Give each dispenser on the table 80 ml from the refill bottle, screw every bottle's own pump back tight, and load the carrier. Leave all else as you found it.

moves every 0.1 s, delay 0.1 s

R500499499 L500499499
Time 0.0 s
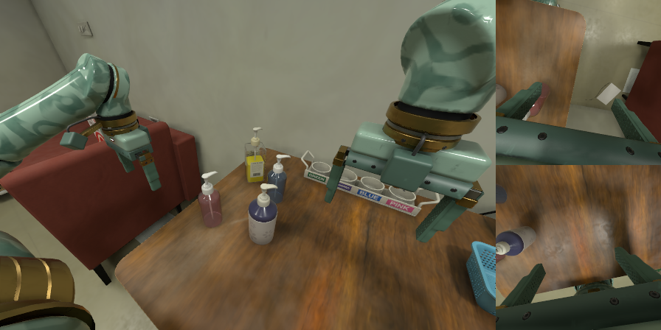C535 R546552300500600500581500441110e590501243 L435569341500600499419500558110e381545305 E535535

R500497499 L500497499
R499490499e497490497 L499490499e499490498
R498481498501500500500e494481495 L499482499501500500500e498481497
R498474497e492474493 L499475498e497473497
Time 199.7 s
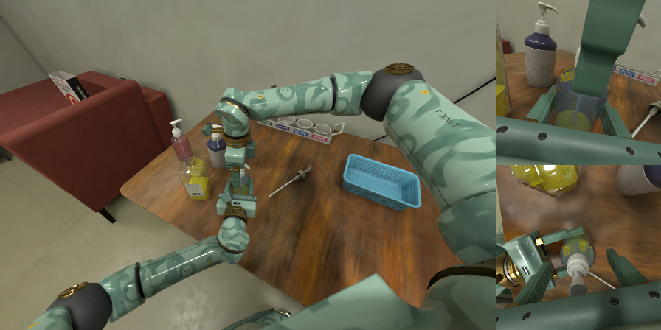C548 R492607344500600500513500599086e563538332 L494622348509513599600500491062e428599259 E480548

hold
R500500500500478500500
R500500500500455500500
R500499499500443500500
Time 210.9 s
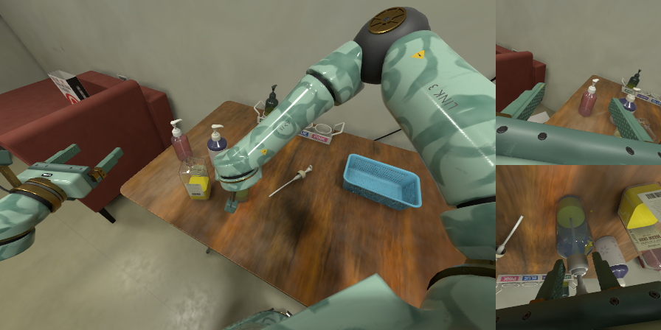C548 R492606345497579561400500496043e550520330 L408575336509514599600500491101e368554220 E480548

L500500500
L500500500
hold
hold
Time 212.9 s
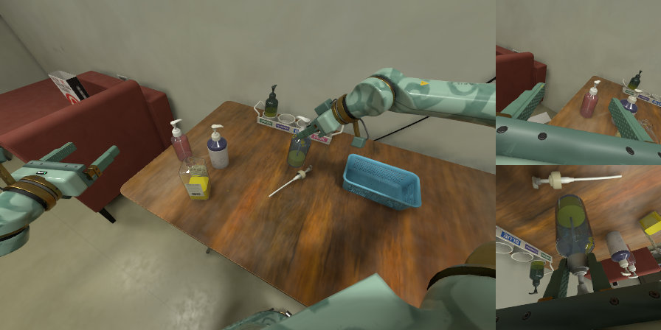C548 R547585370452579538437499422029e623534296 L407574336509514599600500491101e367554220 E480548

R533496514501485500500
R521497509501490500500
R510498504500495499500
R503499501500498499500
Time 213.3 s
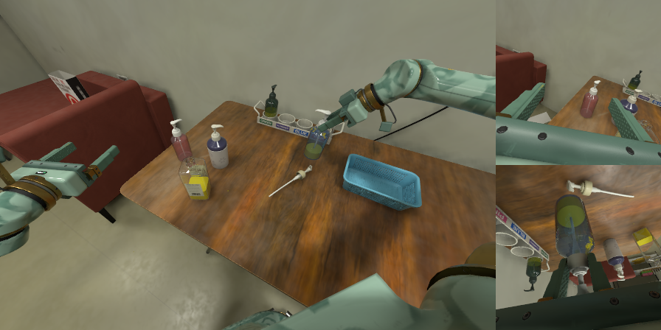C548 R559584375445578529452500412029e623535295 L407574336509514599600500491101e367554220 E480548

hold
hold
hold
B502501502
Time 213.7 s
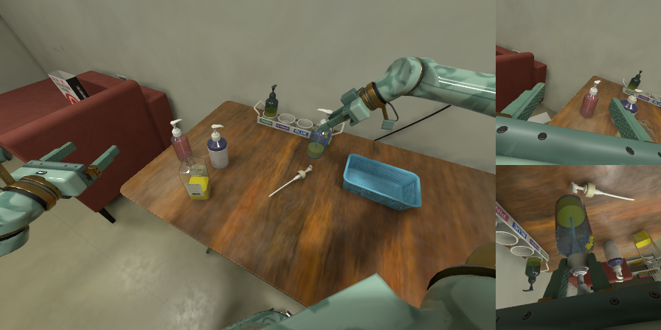C548 R559584376445579528454500411029e623535296 L407574336509514599600500491101e367554220 E480548

B506504506
L499500500499500500500 B511507511
B516511515
B520513519
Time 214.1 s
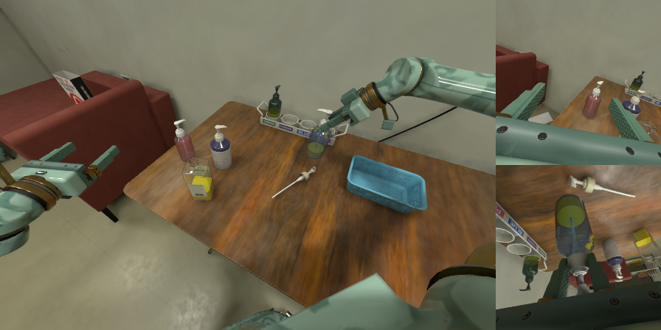C548 R559584376445579528454500411029e623535296 L407574336509514599600500491101e367554220 E480548

B523515522
B524517524
B525518525
B525517525
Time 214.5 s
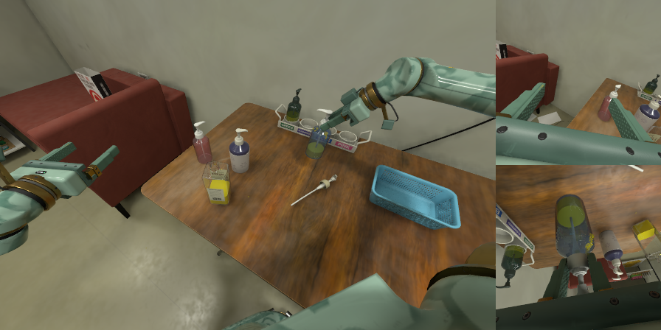C548 R559584376445579528454500411029e621535298 L407574336509514599600500491101e366554219 E480548

B524516524
B522514521
B518512517
B514509513
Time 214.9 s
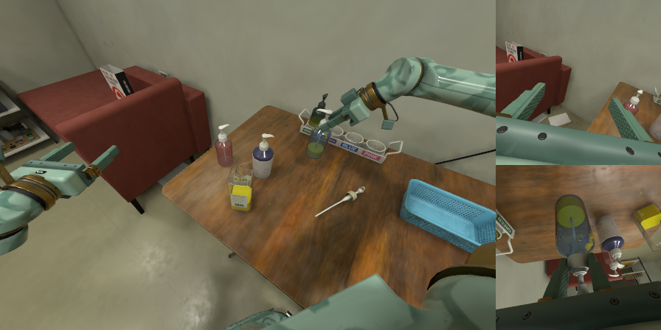C548 R559584376445579528454500411029e622535297 L407575336509514599600500491101e367554219 E480548

B509506508
hold
R501499499
hold
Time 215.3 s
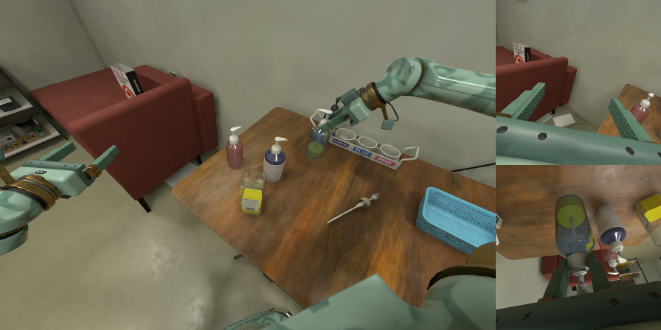C548 R559584376445579528454500411029e624534296 L407575336509514599600500491101e368554220 E480548

hold
hold
hold
hold
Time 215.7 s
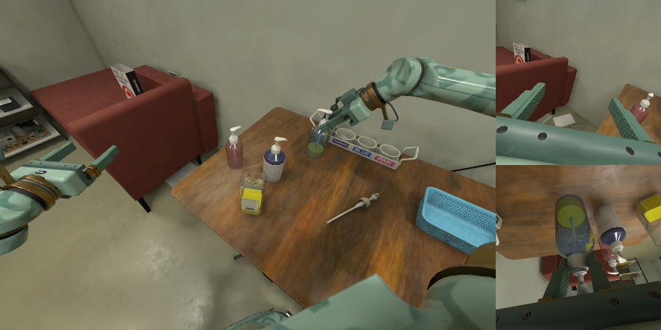C548 R559584376445579528454500411029e623535296 L407574336509514599600500491101e367554220 E480548

hold
hold
hold
hold
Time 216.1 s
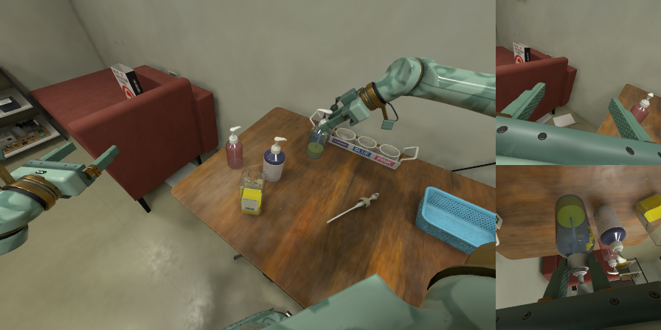C548 R559584376445579528454500411029e623535296 L407574336509514599600500491101e367554220 E480548

hold
hold
hold
hold
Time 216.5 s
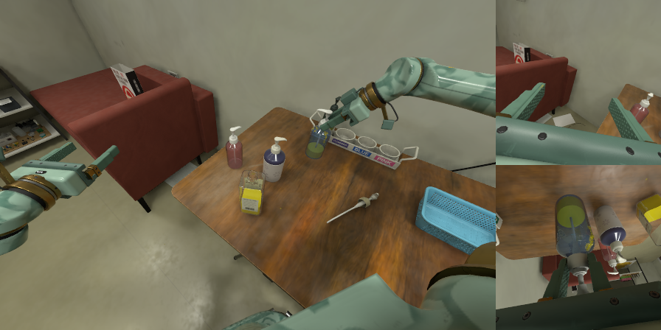C548 R559584376445579528454500411029e623535296 L407574336509514599600500491101e367554220 E480548

hold
R507499503500504500500
R515498507500510500500
R527497512500518500500
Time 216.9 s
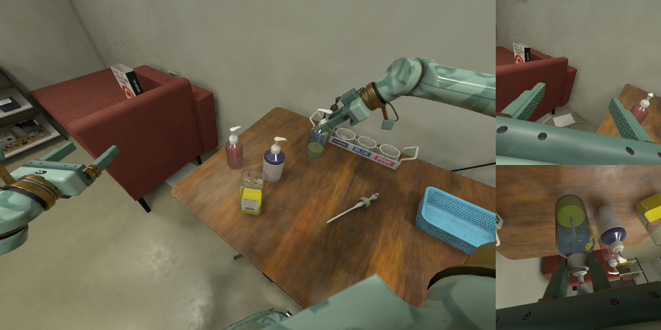C548 R561584377447579530450500413029e624535295 L407574336509514599600500491101e367554220 E480548

R537496517500525500500
R546496521501530500500
R549496523501533499500
R551497523500534499500
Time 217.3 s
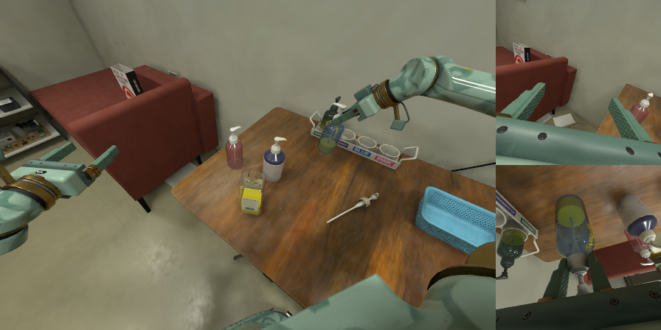C548 R577583384461579548422500437029e627537290 L407574336509514599600500491101e367554220 E480548

R551496523500534500500
R551496523501534500500
R551496523501534499500
R552495523500534499500
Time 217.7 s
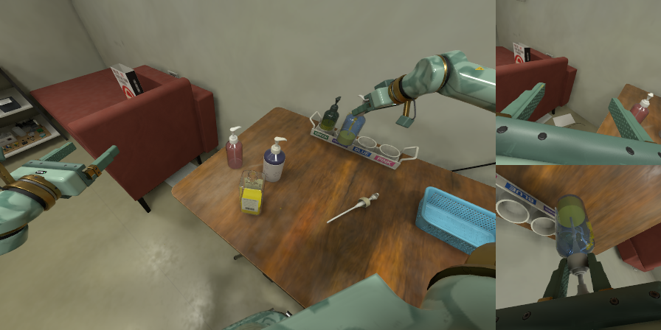C548 R596582393484579559403499475029e626537291 L407574336509514599600500491101e367554220 E480548

R551495523500534499500e489490519
R549498522500532499500e486488522
R546502520501530499500e482490526
R535512514500523499500
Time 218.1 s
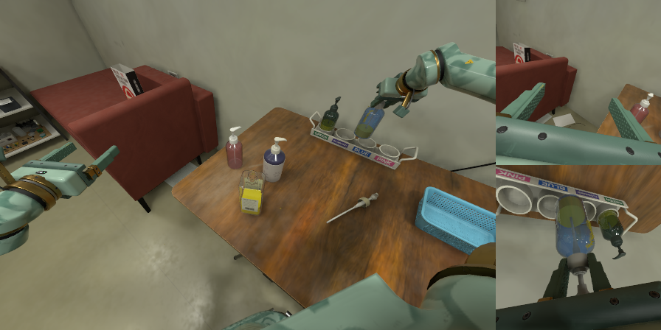C548 R617581403513579560403499522029e622534298 L407575336509514599600500491101e367554220 E480548

R524520509500516499500
R513522504500508499500
R504518501500503499500
R499510499
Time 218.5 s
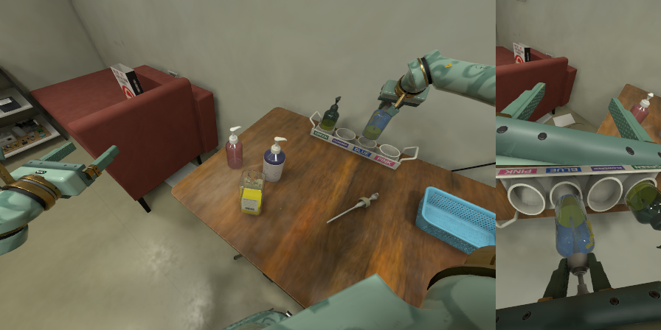C548 R628589407528579555411499546029e616534305 L407574336509514599600500491101e367554220 E480548

R499503499
hold
hold
hold
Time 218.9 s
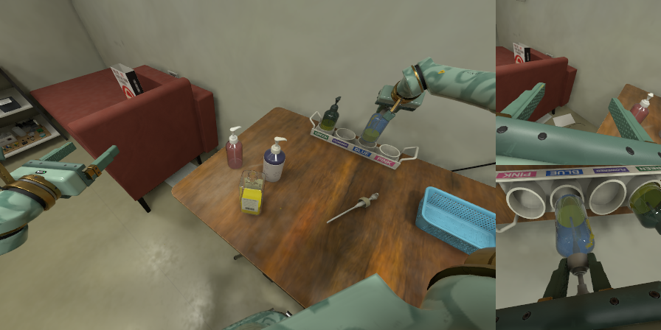C548 R628591407528579555411500546029e616534306 L407574336509514599600500491101e367554220 E480548

hold
hold
hold
hold
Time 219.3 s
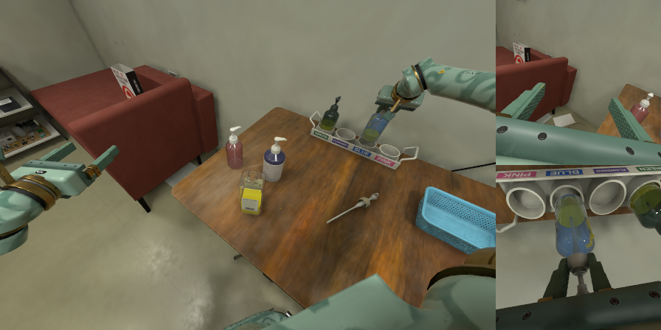C548 R628591407528579554411500546029e616534306 L407574336509514599600500491101e367554220 E480548

R500501499
R500503499
R501505499
R501507499
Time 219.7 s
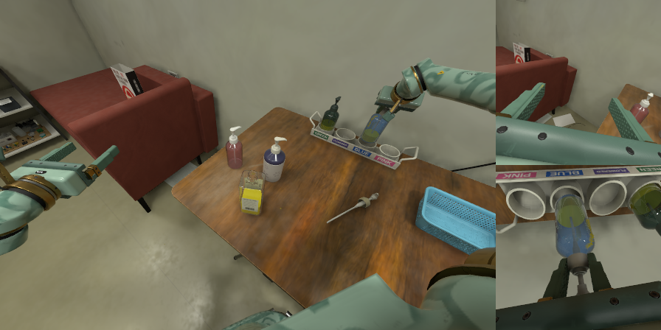C548 R628592407528579554411500546029e616535306 L407574336509514599600500491101e367554220 E480548

R501506499
R500504499
hold
hold
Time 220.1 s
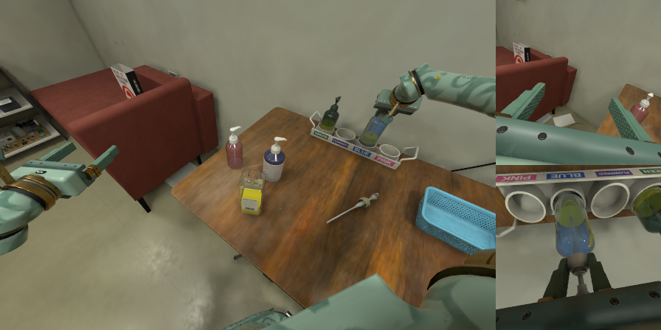C548 R628595407528579554411500546029e616535306 L407574336509514599600500491101e367554220 E480548

hold
hold
R500501499
R500503499
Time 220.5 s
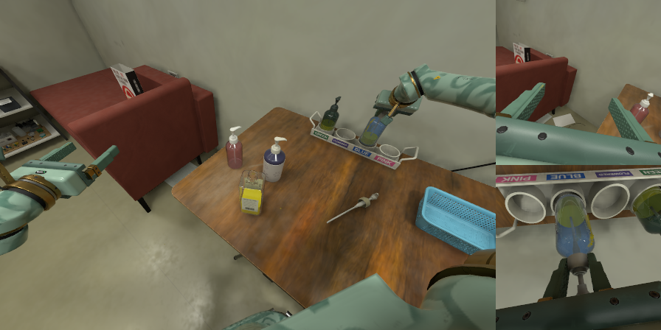C548 R628595407528579554411500546029e616535306 L407574336509514599600500491101e367554220 E480548

R501505499
R501505500
R500505499
R500504499
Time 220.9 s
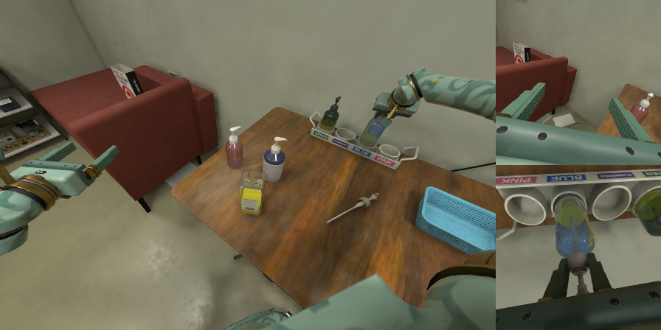C548 R629597407528579554411500546029e615536306 L407574336509514599600500491101e367554220 E480548

R500504499
R500505500
R500505499
R500505499
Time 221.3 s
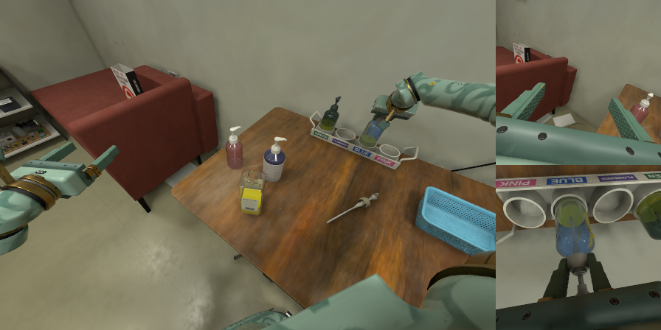C548 R628599407528579555411500546029e615537307 L407574336509514599600500491101e367554220 E480548

R500505499
R500505500
R500504499
R500504499
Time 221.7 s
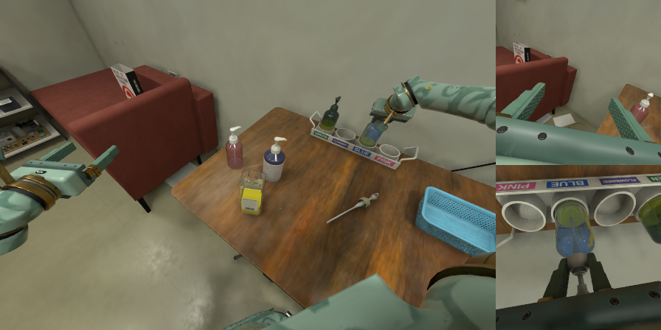C548 R629602407528579555411500546029e615538307 L407574336509514599600500491101e367554220 E480548

R500505499
R500505499
R500504499
R500499500
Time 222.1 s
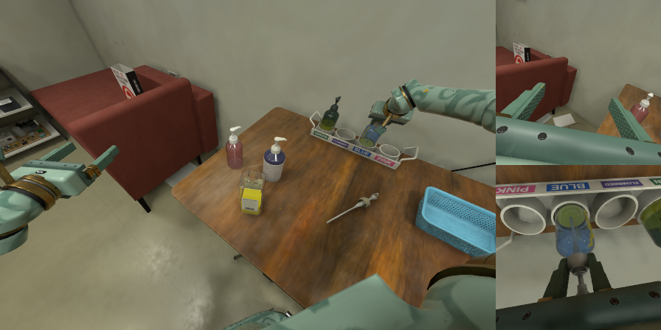C548 R629604407528579555411500546029e614538307 L407574336509514599600500491101e367554220 E480548

hold
hold
hold
hold
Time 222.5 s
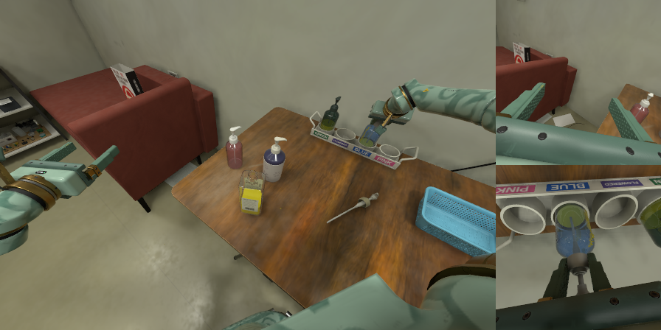C548 R629604407528579554411500546029e614538307 L407574336509514599600500491101e367554220 E480548

hold
hold
hold
hold
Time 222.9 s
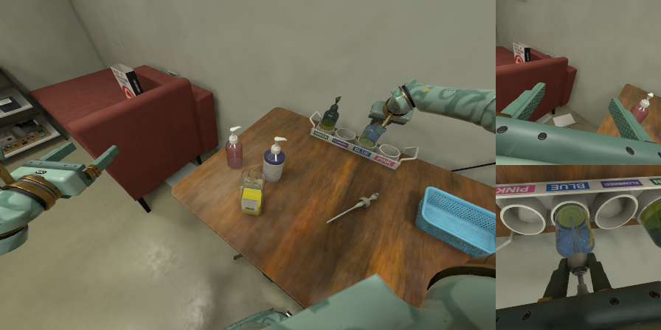C548 R628604407528579554411500546029e614538308 L407574336509514599600500491101e367554220 E480548

hold
hold
R500499499501500500523
hold
